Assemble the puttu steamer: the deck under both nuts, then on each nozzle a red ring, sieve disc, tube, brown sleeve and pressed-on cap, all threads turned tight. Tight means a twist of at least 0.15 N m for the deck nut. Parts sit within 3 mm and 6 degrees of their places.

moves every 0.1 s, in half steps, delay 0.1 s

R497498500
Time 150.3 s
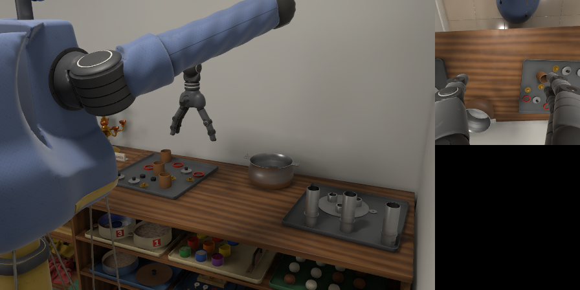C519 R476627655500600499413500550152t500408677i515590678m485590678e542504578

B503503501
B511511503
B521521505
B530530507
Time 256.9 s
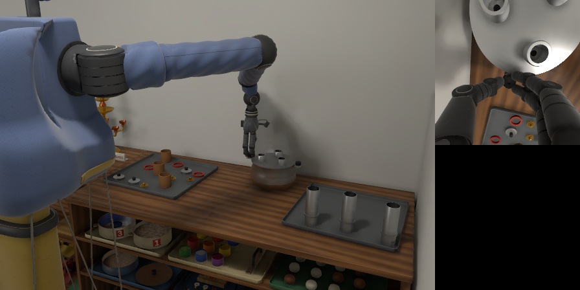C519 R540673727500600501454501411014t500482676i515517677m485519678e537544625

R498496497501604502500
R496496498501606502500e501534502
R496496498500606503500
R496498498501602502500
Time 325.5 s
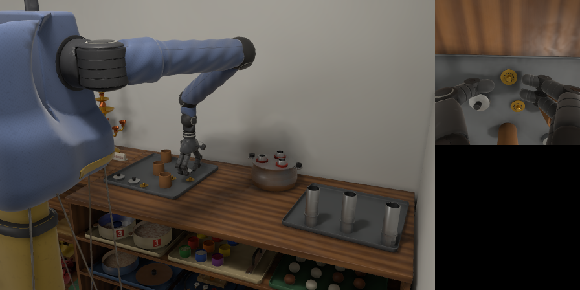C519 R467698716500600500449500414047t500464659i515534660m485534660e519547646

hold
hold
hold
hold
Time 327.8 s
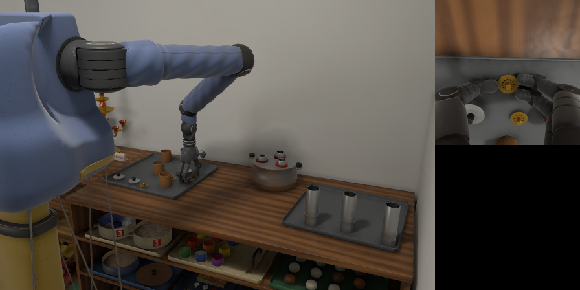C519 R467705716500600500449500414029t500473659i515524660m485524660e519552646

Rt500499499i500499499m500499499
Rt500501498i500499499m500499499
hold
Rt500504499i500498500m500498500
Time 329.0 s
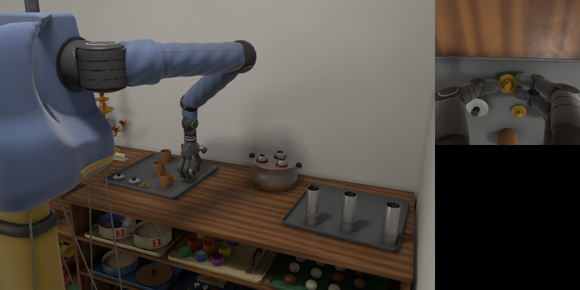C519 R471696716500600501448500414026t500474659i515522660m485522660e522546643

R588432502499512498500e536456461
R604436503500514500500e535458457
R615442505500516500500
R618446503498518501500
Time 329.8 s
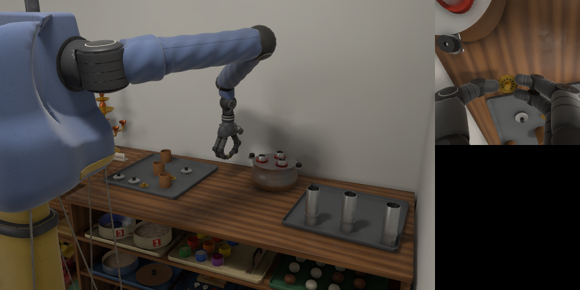C519 R519674718499600500428499430026t500474659i515522660m485522660e536533625

R621454503500522497500e510488483
R620456504500520497500e508496487
R621460503502520499500e504500495
R621464503499520498500e501520502
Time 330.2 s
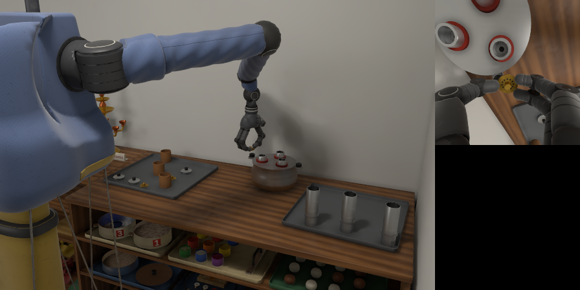C519 R545665719499600500418499442026t500474659i515522660m485522660e539530620

R617472504499518498500e497532510
R606484502500514497500e491534519
R587498503500510497500e484530529
R563512501500508497500
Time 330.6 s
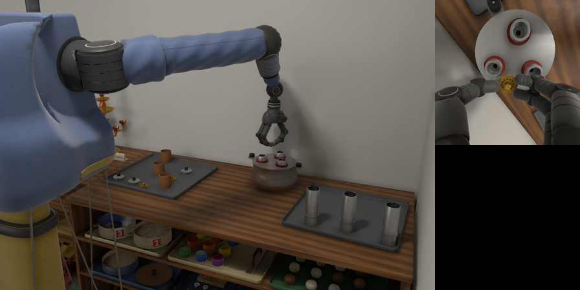C519 R569662720499600500412499452026t500474659i515522660m485522660e538534622

R533526501
R514528499500502497500
R500520497
hold
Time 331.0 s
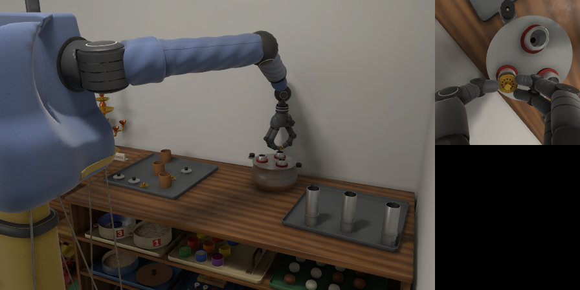C519 R574668721500600500411500454026t500474659i515522660m485522660e537539625

hold
hold
R497496500
hold
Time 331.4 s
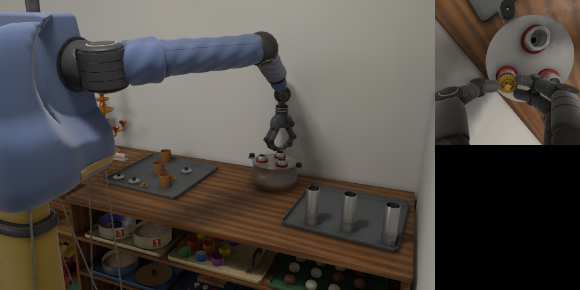C519 R574668721500600500411500454026t500474659i515522660m485522660e537539625

hold
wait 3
R494494499
hold
hold
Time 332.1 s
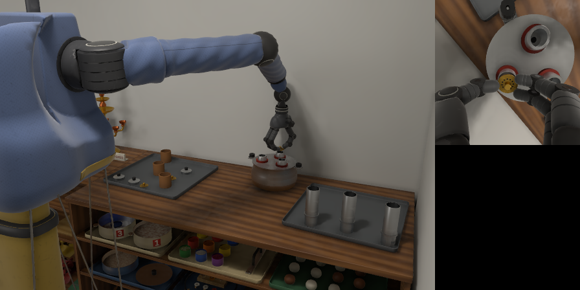C519 R574668721500600500411500454026t500474659i515522660m485522660e537539625

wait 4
R499500498
R499504498
R499508498
R496510498
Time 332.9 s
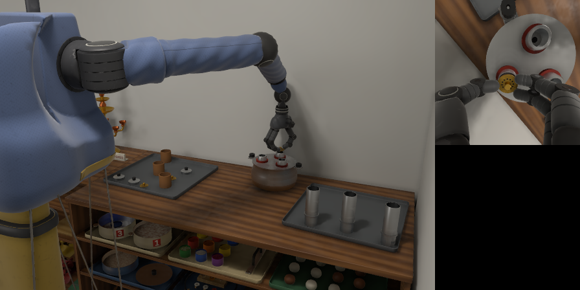C519 R574669721500600500411500454026t500474659i515522660m485522660e536540625

R496508498
R496504498
hold
hold
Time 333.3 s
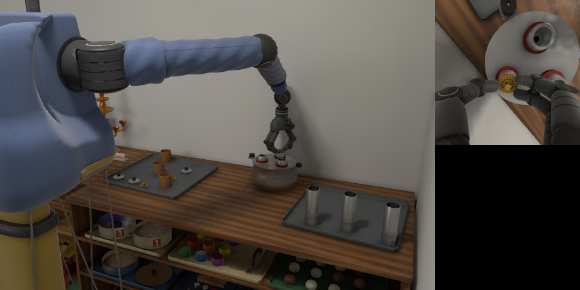C519 R574671721500600500411500454026t500474659i515522660m485522660e536541625

hold
Rt500501499i500499499m500498499
Rt500500499i500499500m500499500
R496494498t500498500i500502500m500502500
R496492498t500497500i500503500m500503500
R498490497t500496500i500505500m500505500
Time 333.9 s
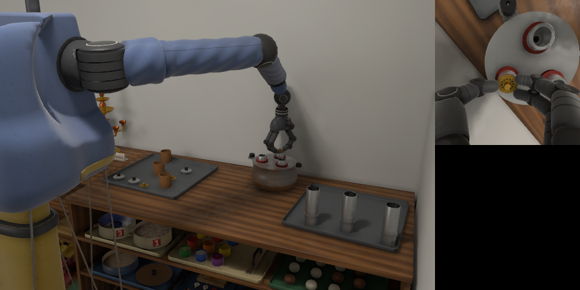C519 R574670721500600500411500454030t500472658i515524660m485524660e536541625

R496486498t500492500i500509500m500509500
R494474499t500493501i500510500m500510500
R487462499
R467462499500502500500t500498500
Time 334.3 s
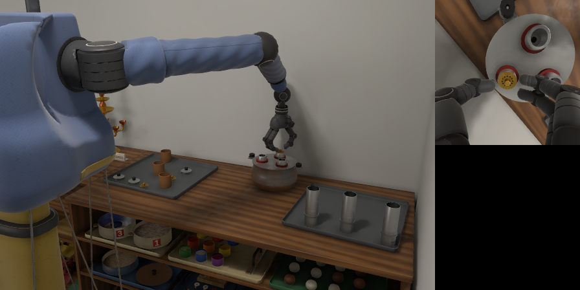C519 R573665721500600500411500454047t500464659i515533660m485533660e537538624

R442472498
R414490498500504500500
R394504498500506500500
R378512500498508501500e498504504
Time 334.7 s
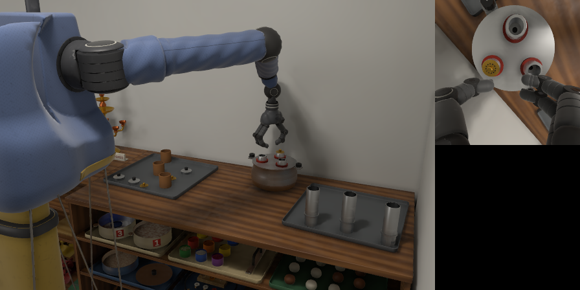C519 R557664721501600500410501456048t500464659i515534660m485534660e539535620

R373514499500508503500
R370514501501508502500
R370516498500510500500
R372516497498510501500
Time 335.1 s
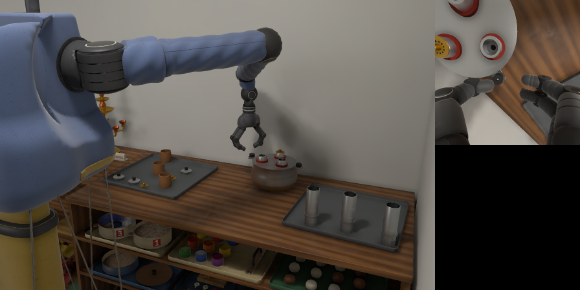C519 R530667721501600500407501463048t500464659i515534660m485534660e539537621

R371516500500510503500e481516531
R370516501500510503500
R368516500500510503500
R369520497500510500500
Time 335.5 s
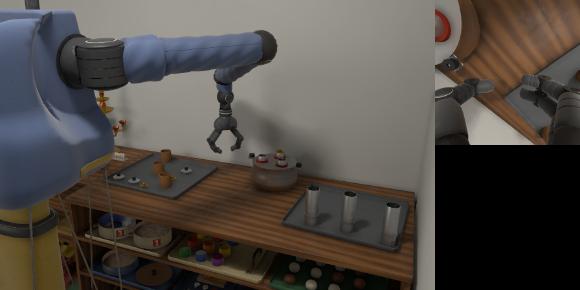C519 R499672720500600500404500471048t500464659i515534660m485534660e535540627

R374516501500510500500
R373522499500510503500e465526548
R373526499500510503500
R373528499500508500500
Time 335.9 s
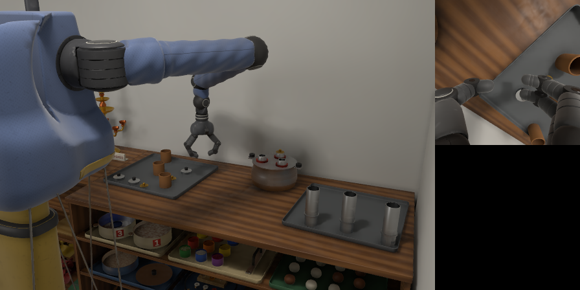C519 R472678720500600500402500478048t500464659i515534660m485534660e528545637

R377534501500508500500
R386548499501508502500e451546551
R397558498501506502500
R423564497
